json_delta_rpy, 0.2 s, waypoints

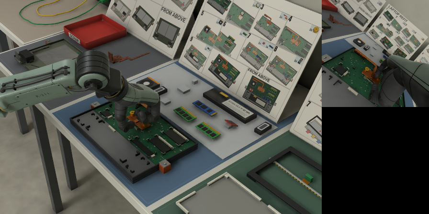R 541 -54 25, 0 0 -100, 91 41 0, 7, tips 22 39 128, 25 78 131, 8 52 90, -13 48 80. Base. Camera 349 -1024 790, 21 79 -58, 96 -27 -3

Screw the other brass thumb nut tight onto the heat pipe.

{"arm": {"position": {"x": 6.2, "y": -20.2, "z": -0.9}, "rotation": {"roll": -0.1, "pitch": 0.0, "yaw": -2.4}, "grip": 0.04, "thumb": {"thumb_x": 0.4, "thumb_y": 0.3, "thumb_z": 0.5}, "index": {"index_x": -3.7, "index_y": -5.8, "index_z": 0.0}, "middle": {"middle_x": 0.0, "middle_y": 0.0, "middle_z": -0.4}, "ring": {"ring_x": 0.0, "ring_y": 0.4, "ring_z": -0.4}}}
